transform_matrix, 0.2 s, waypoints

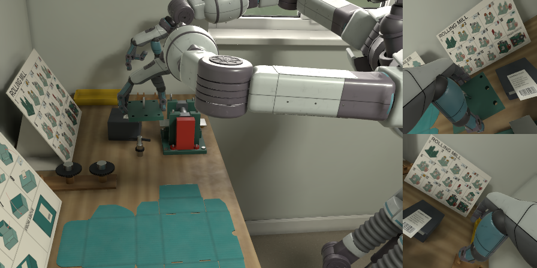R 877 -379 203, 13 4 -99, 96 26 13, 48, tips 21 11 153, 21 104 154, 8 54 93. L 801 -93 174, 1 1 -100, -94 -35 -1, 102, tips 23 1 154, 33 -121 155, 9 -121 155. Base. Camera 503 1159 758, 8 -88 -47, -99 -11 5
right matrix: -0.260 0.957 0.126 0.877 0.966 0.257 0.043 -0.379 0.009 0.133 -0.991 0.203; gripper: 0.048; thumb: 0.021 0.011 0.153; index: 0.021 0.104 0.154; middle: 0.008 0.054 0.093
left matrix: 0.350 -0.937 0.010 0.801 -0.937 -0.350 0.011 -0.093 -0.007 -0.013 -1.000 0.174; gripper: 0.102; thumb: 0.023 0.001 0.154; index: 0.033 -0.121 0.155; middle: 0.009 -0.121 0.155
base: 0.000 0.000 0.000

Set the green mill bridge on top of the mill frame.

right matrix: -0.260 0.957 0.128 0.876 0.966 0.257 0.042 -0.379 0.007 0.135 -0.991 0.205; gripper: 0.047
left matrix: 0.317 -0.948 0.011 0.766 -0.948 -0.317 0.010 -0.106 -0.006 -0.013 -1.000 0.189; gripper: 0.087; thumb: 0.022 -0.032 0.154; index: 0.032 -0.105 0.157; middle: 0.008 -0.103 0.155
